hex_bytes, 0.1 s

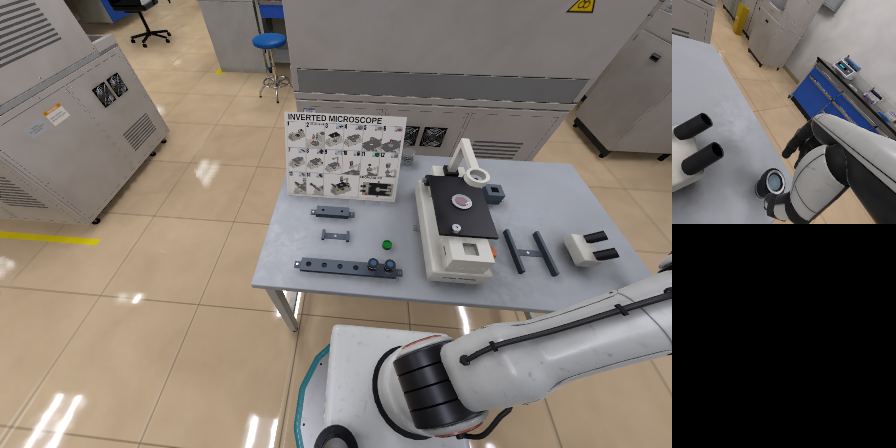R 896 618 268, 1 100 0, 91 0 42, 45, tips 22 21 177, 22 112 178, 9 62 106, -14 57 93, -30 55 84. Base. Camera 1435, 0 80 60, 100 0 0

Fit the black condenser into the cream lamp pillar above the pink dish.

7E77F380B800800800AC1800800800800800800800800800800800800800800800800800800
